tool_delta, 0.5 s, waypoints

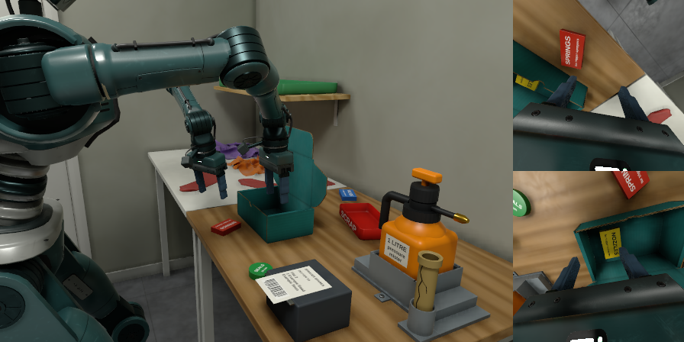R 55 322 902, 5 100 1, -40 1 92, 72. L -128 345 992, 13 98 16, -78 0 62, 77. Base. Camera 442, 0 28 96, 100 0 0

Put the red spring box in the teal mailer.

R590384511500487500509 L525433534500500500500 B500500500
